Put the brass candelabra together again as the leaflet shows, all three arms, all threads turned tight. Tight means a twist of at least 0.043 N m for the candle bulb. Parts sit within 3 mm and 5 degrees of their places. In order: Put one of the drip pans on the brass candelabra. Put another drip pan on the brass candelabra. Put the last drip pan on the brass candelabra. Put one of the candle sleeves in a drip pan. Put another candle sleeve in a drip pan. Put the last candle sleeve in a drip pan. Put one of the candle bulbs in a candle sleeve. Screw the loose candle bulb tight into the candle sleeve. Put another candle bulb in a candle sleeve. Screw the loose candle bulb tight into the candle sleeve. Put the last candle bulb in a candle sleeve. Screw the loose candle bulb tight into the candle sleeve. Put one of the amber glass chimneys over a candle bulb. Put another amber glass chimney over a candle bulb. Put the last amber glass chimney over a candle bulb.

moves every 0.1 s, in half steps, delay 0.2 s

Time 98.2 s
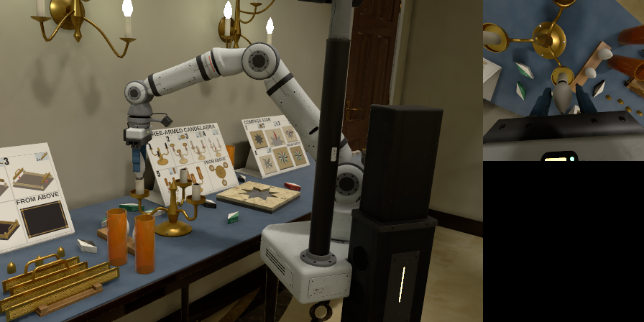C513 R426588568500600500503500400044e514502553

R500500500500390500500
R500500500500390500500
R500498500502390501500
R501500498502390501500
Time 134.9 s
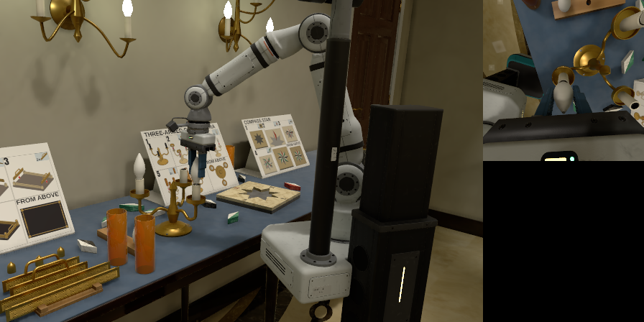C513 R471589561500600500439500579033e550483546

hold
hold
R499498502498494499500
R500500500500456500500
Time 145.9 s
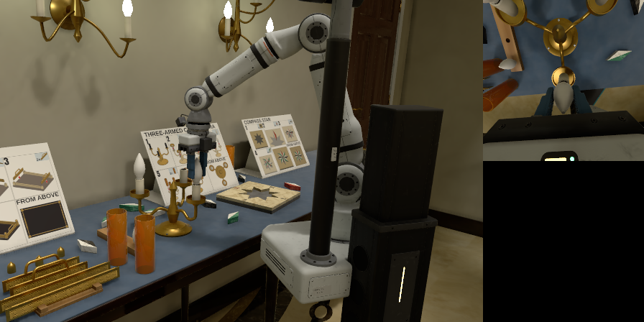C513 R471590560500600500566500575034e550483546

R497500497499590502500
R499500497499610502500
R499500497497612501500
R499500497498612499500
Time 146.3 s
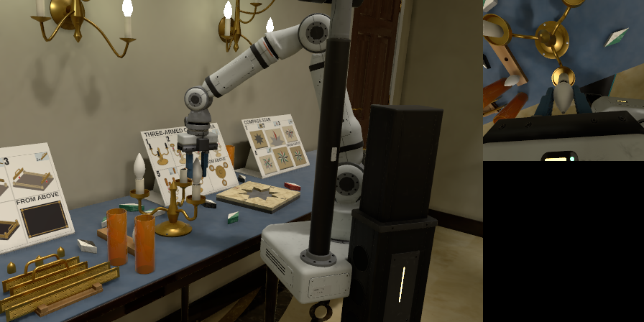C513 R471590560500600501590500543034e550483546

R499500497498614499500
R501500498499612502500
R501500498499612502500
R501500498498612499500
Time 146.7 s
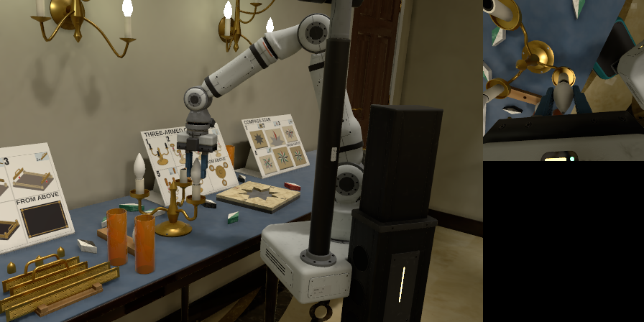C513 R471590560500600500593500463034e550483546

R501500496498612499500
R503500497498612499500
R503500497497612501500
R504500495497612501500
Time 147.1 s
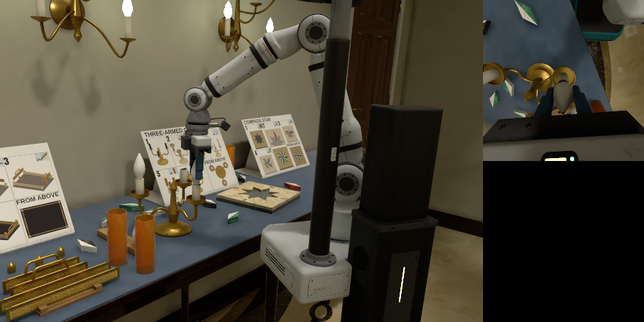C513 R471590560500600501537501407034e550483546

R504500495498612499500
R504500495498612499500
R502500494498612499500
R502500494498612499500
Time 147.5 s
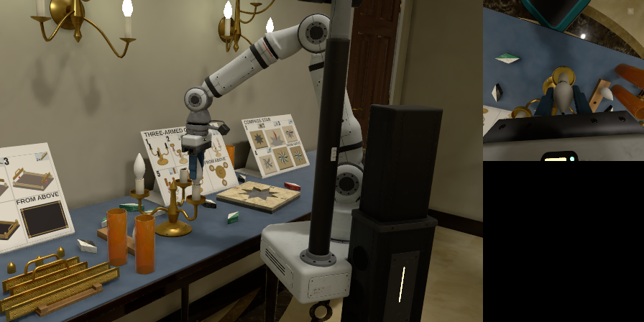C513 R471590561500600501458501409034e550483546

R502500494497612501500
R500500494497612501500
R500500494497608501500
R500502494497596501500
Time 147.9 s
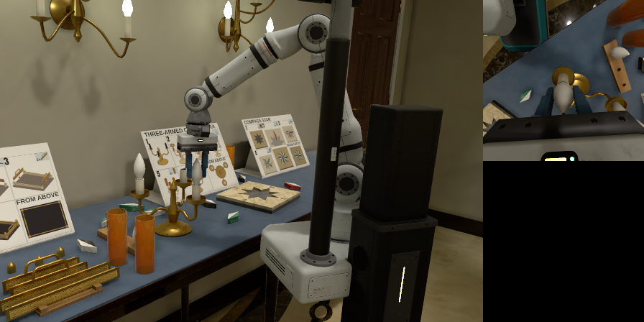C513 R471590561500600501405500468034e550483546

R500500494497582501500
R499500496498574499500
R499500496498572499500
R501500496498570499500
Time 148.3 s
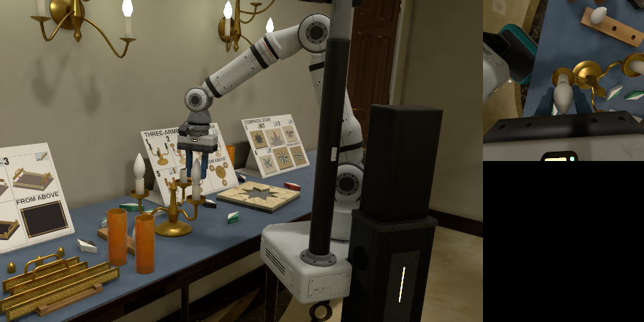C513 R471590560500600501406500534034e550483546

R501500496497566501500
R501500496500544500500
hold
hold
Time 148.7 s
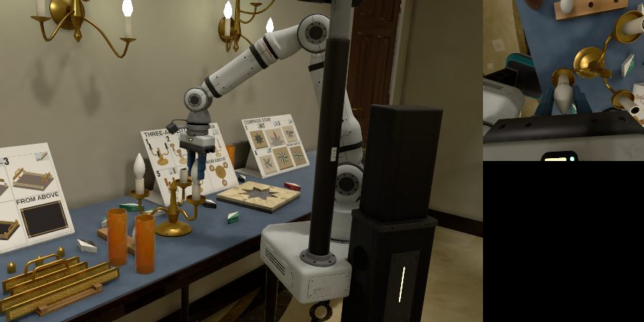C513 R471590560500600500432500574034e550483546

hold
R501500498500500500500
hold
hold
hold
R500500500
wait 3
R500500500500500500517
hold
hold
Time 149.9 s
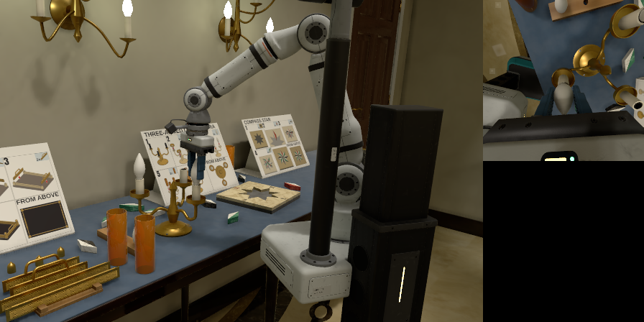C513 R471590560500600501435499576034e549483546

hold
hold
hold
R501496498500500500505
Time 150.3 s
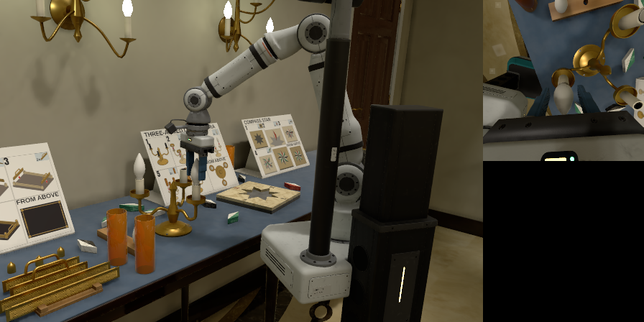C513 R471590560500600501435499576051e549483546

R503480499
R503460499498500499500
R503440499
R499430497500498500500
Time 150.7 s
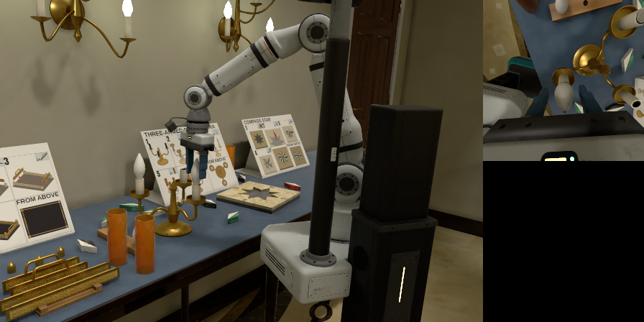C513 R471588560500600501435500576056e550483546

R492434493500496500500
R482450490500492500500
R469480485500488500500
R458508480500484500500
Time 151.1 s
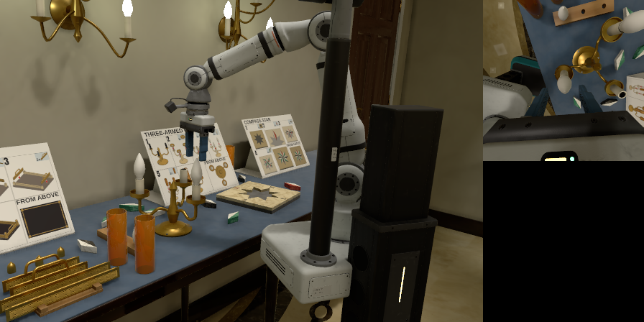C513 R470574559500600500433500575056e556482545

R446536471500478500500
R440556465500474500500
R439568460500474500500
R440574459500474500500
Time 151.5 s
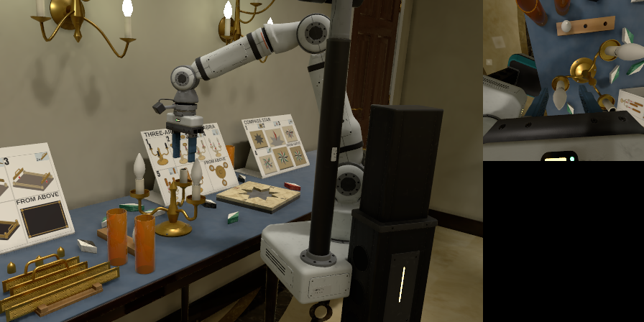C513 R460577554500600500424500565056e548484545

R441576455499474502500
R441578455499474502500
R444576454500474500500
R446572452500474500500
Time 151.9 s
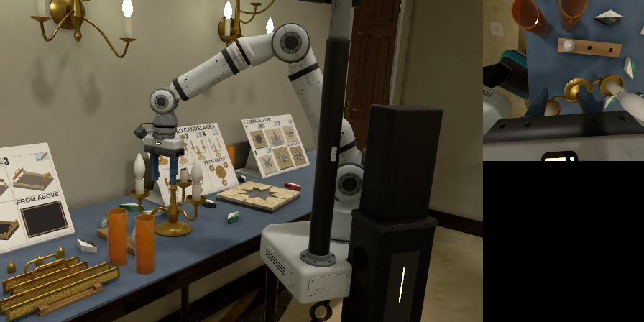C513 R448593545500600500413500549056e532490543

R454564455499478502500
R462554462499482502500
R473538474499486502500
R480524483499492502500
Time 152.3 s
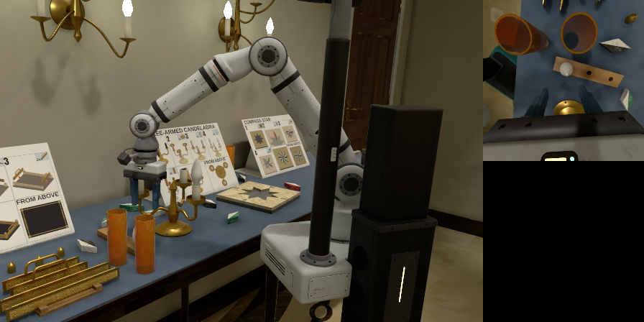C513 R437608535500600500406500533056e518499539

R492510491
hold
R500500500500500500500
hold
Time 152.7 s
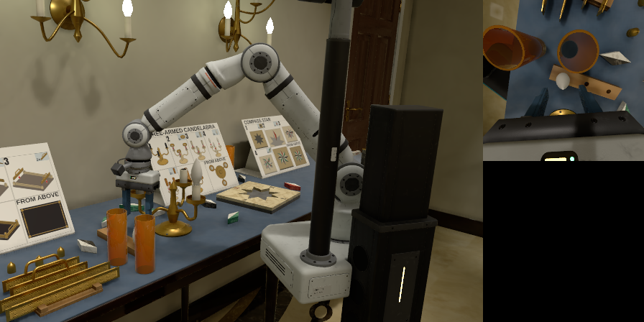C513 R434613532500600500404500528056e512503537

R500504500
R502516501
R502532501
R499542502
R499546502
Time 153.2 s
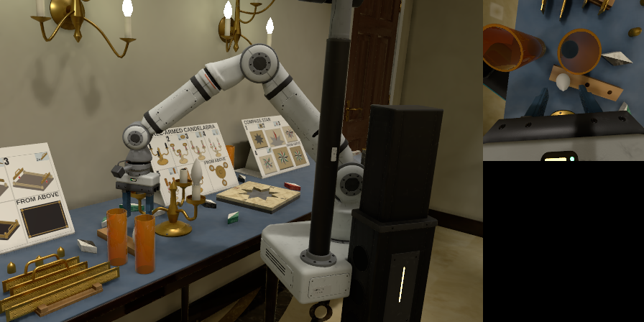C513 R434615532500600500404500528056e512504537

R502548501
R502546501500500500491
R500538500
R500528500
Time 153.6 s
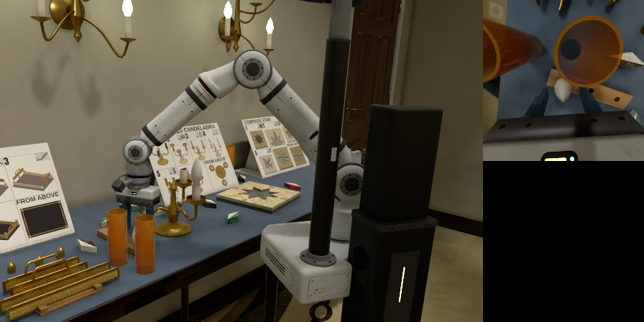C513 R434625532500600500404500528056e508508537

R500514500
hold
hold
R500498500500500500483
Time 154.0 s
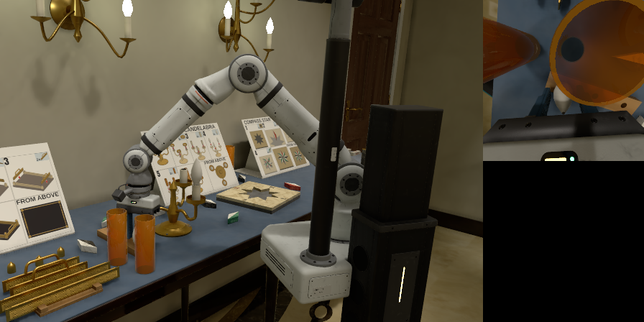C513 R434630532500600500404500528047e505510537

hold
R500500500
hold
hold
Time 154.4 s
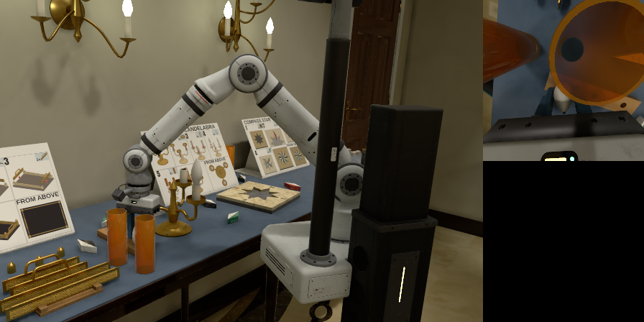C513 R434630533500600500404500528033e505510537

R500500500500500500496
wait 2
R500480500
R501458503500498500500
R504436514500492500500
R507424528500484500500
R512414544500472500500
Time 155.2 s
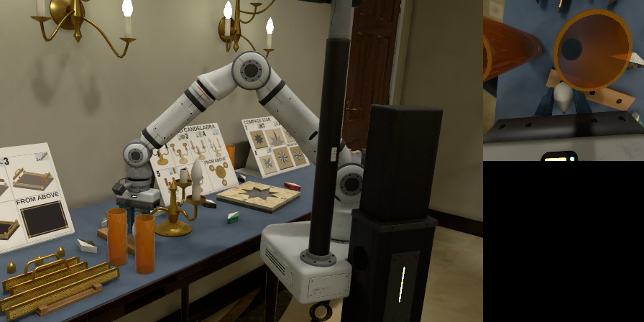C513 R434624533500600500404500527033e507508537

R519408557500464500500
R520408566501460498500
R520412570503456499500
R522420579502448501500
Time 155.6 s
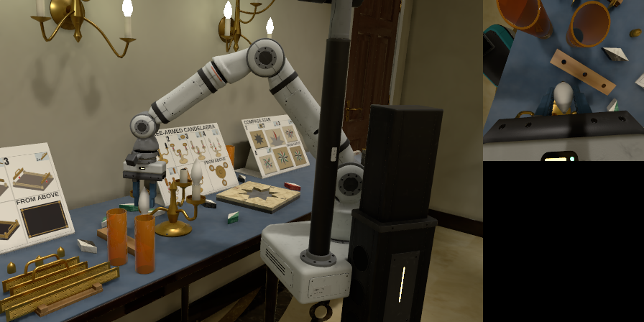C513 R437606543499600500400499505033e516500541

R524430586502442501500
R525442595503438499500
R527452600503434499500
R528462605502430501500
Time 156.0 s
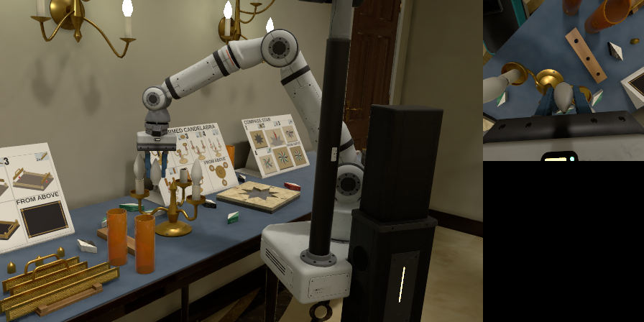C513 R441591558499600500404499472033e526494548

R529470607502428501500
R531480608502426501500
R532486606502426501500
R532494598502434501500
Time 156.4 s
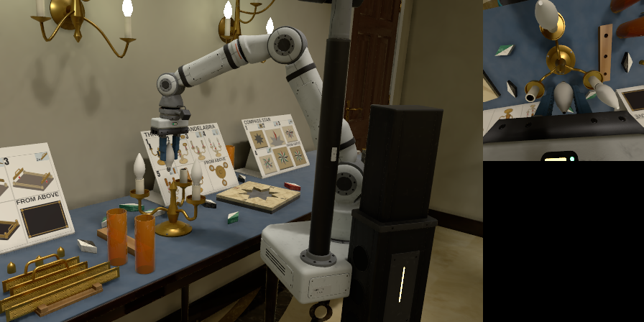C513 R448582582498600500434499425033e532491555

R527504581503444499500
R520514553503462499500
R512520527502478501500
R505514510
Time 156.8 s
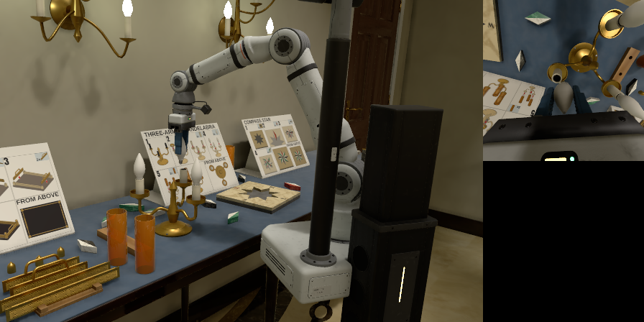C513 R454581601498600499474498404033e534492562

R501506503
hold
hold
hold
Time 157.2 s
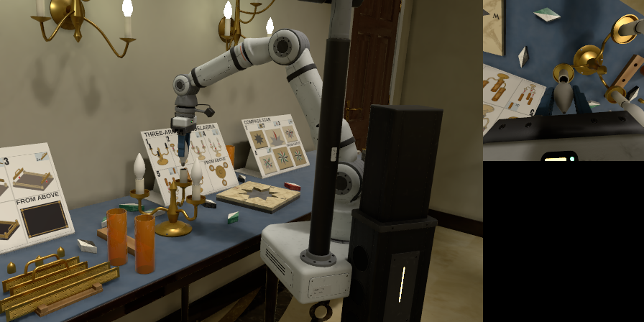C513 R455584604498600499480499402033e534492564

R501502498499500497500
R501504498
R503506499499500497500
R503508499499500497500
R503508499
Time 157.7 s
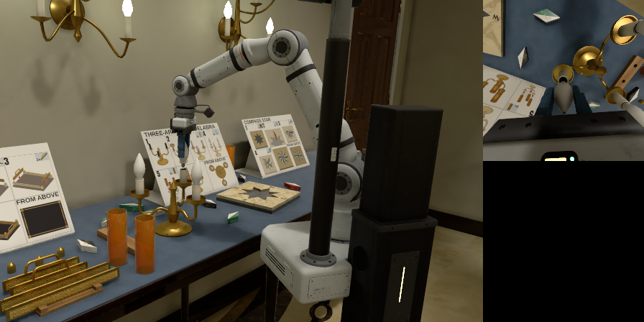C513 R455585603499600499479499402033e533493564

R500508500
R500508500
R500508500
R500508500
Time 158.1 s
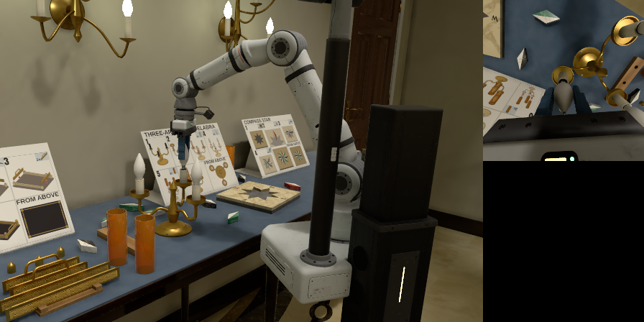C513 R455586603500600498479498402033e533493564

R500506500
R500504500
R500502500
hold
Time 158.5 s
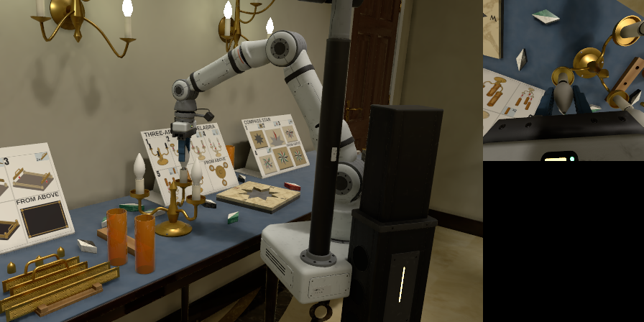C513 R456588603500600498479498402033e532493565

hold
R500502500500542500500
R500502500500586500500
R501502498500604500500
R501502498500606500500
R501502498497606501500
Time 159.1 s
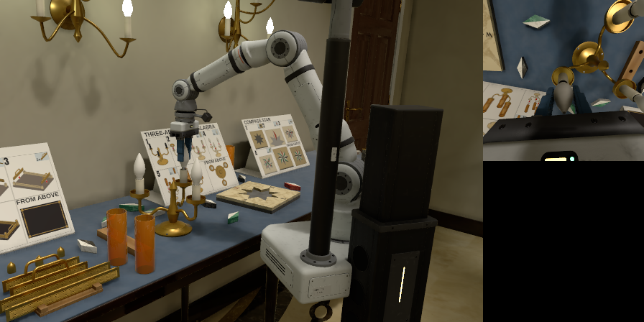C513 R456588603500600499452498412033e532493565

R501502496497606501500
R501502496497606501500
R499502496497606501500
R499502496499606502500
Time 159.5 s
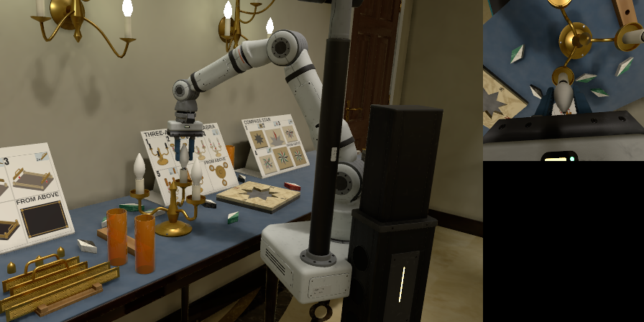C513 R455588603499600499404499471033e533493564

R499502496499606502500
R497502495497606501500
R497502495497606501500
R497502495499606502500
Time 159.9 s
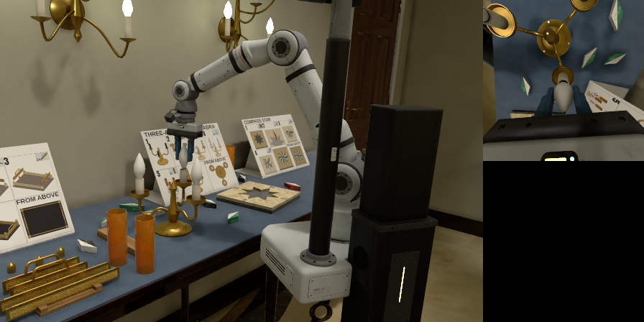C513 R455588603499600501411499545033e533493564

R497502495499608502500
R496502494499608502500
R496502494499598502511
R496502494499562502500
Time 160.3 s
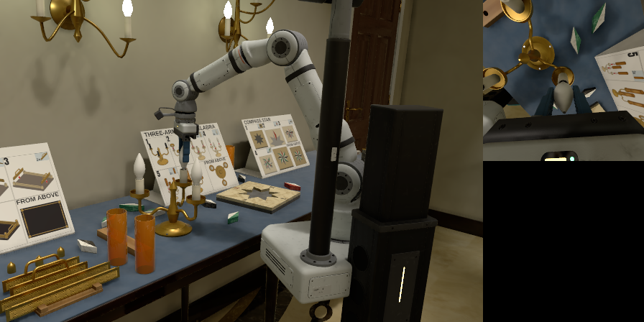C513 R455588603499600502468498595033e533493564

R496502494499524502500
hold
R502500501498494499500
R500500500498456499500
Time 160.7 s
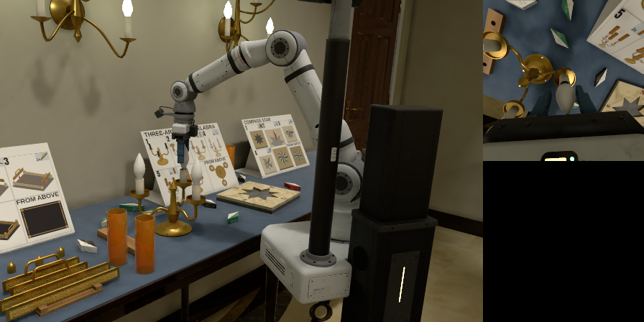C513 R455589602500600502515498599044e532493564

R500500500498414499500
R503498499498394499500
R501498498501392498500
R500500500501390498500
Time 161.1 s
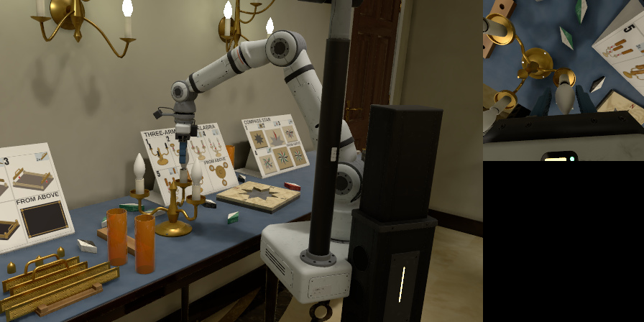C513 R455589602500600501484499599044e532493564

R500500500500390500500
R500500500500390500500
R500498500500392500500
R500500500500392500500
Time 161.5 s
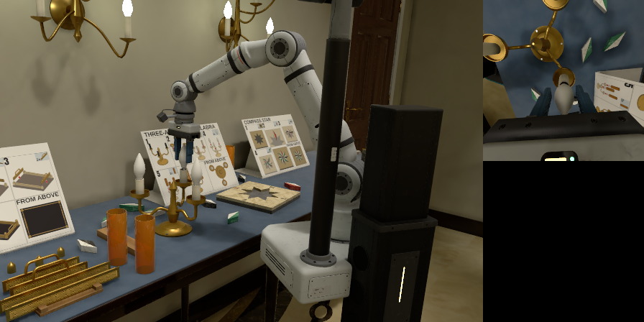C513 R455589602500600500418500557044e532493564

R500500500500390500500
R500500500503390499500
R500500500503390499500
R500500500500390500500
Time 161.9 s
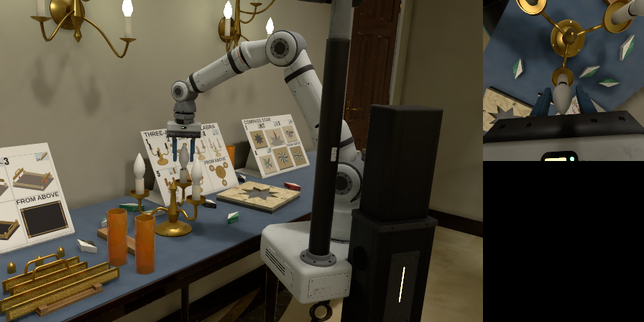C513 R455589602500600499402500481044e532493564

R500500500500390500500
R500498500500392500500
R501498498501392498500
R502500501502390501500
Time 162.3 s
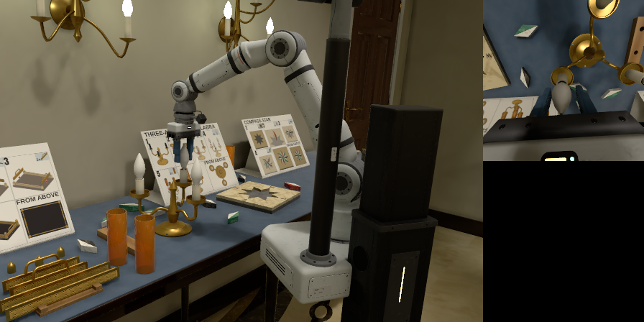C513 R455589603500600500446500416044e532493564

R500500500502390501500
R500500500500390500500
R500500500501390498500
R500500500502392501500
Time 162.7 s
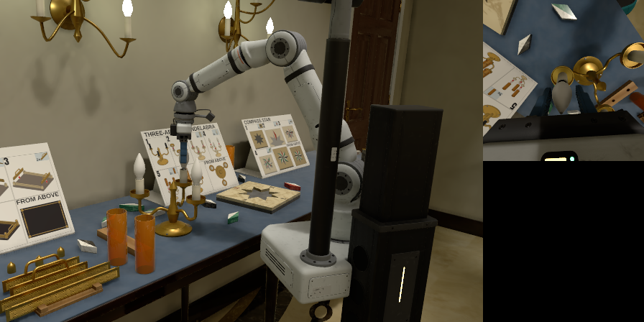C513 R455589602500600500523500403044e532493564

R500498500502392501500
R500498500500390500500
R500500500501390498500
R500500500502390501500
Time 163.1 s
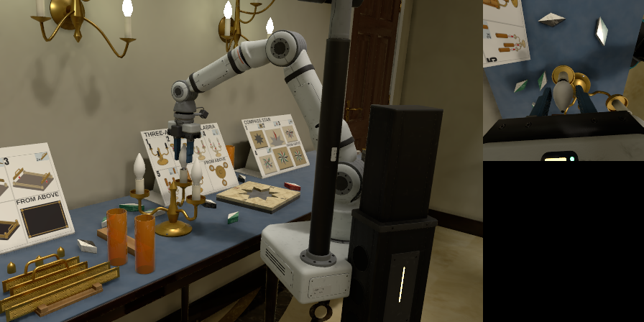C513 R455588602500600500586500448044e532493564

R501500498502390501500
R500500500500392500500
R500500500500398500486
R500500500500434500500
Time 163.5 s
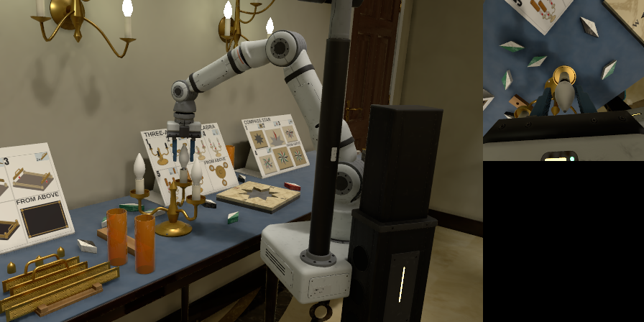C513 R455588602500600500596500526044e532493564

hold
hold
hold
R495498496500502500495
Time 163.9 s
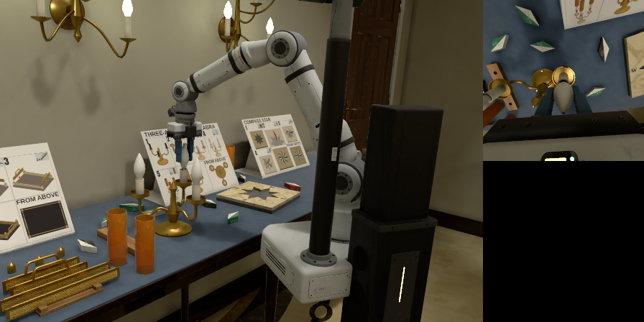C513 R456589603500600500572500569034e532493564

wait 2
R495498496499544502500
R495498496499590502500
R495500496499610502500
R497500497499610502500
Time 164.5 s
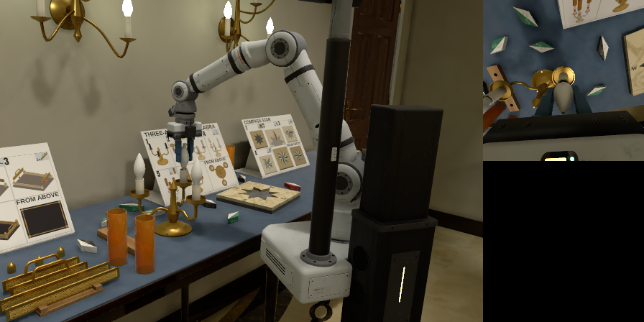C513 R456589603501600500580500560033e532493564

R497500497499612502500
R497500497499612502500
R497500497499612502500
R497500497499612502500
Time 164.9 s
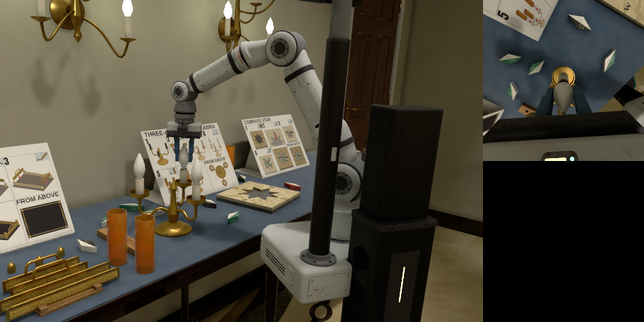C513 R455589603500600500599500485033e532493564

R497500495499612502500
R497500495499612502500
R499500496499612502500
R499500496499612502500
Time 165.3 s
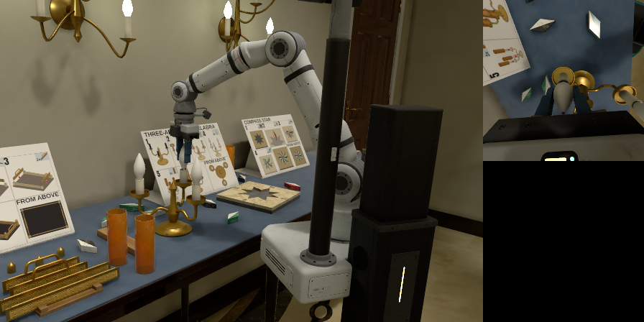C513 R455589603501600500558500419033e532494564

R499500496499612502500
R500500494499612502500
R500500494499612502500
R498500493497610501500
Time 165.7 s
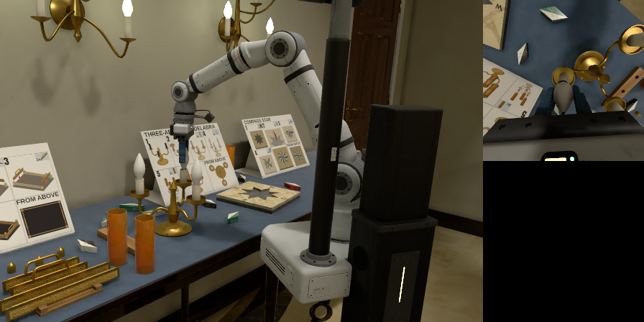C513 R455589603500600500492500400033e532493564

R498500493497610501500
R498500493497612501500
R498500493497612501500
R498500493497612501500
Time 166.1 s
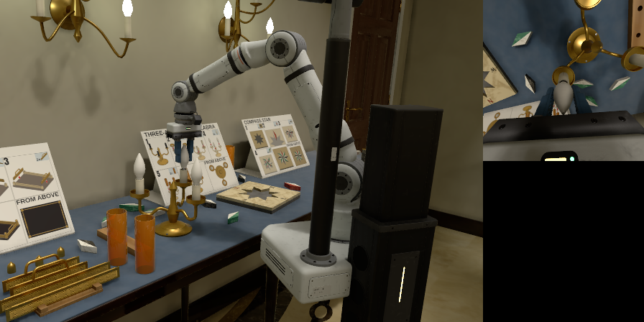C513 R455589603500600501417501444033e532493564

R496500492497612503500
R496500492497612503500
R496500492499612504500
R496500492499612504500
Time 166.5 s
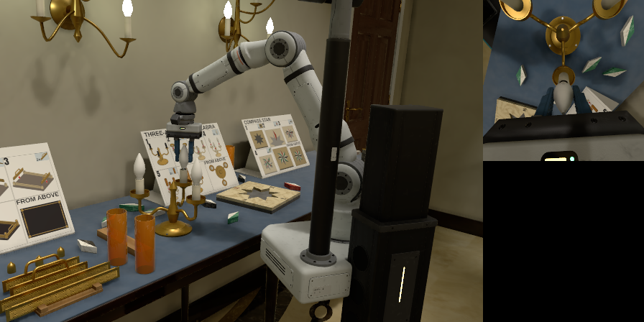C513 R456589603501600501402501521033e532494564

R496500492499612504500
R496500492499612502500
R496500494499612502500
R496500494499604502511
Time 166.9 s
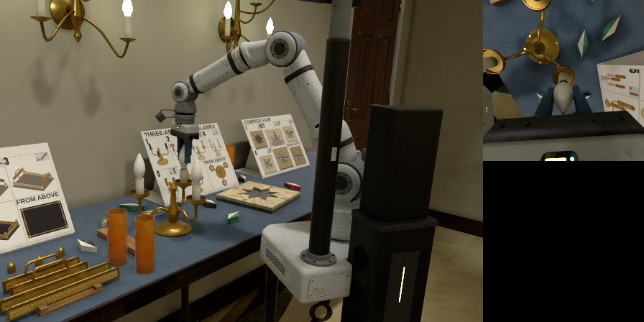C513 R456589603501600500439501579033e532494564

R496500494499566502500
R496500494499526502500
hold
R500498500500494500500
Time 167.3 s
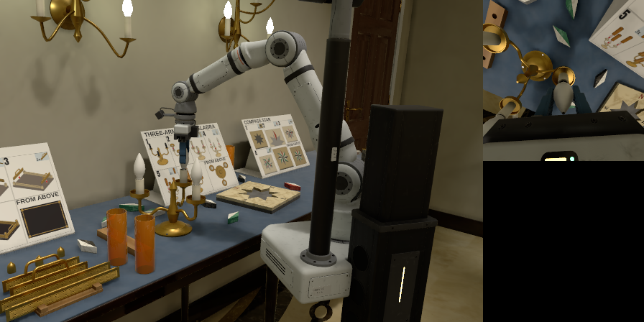C513 R456589603501600500511500599035e532494564

R500498500500456500500
R498500499500416500500
R500500500502396501500
R500500500502392501500
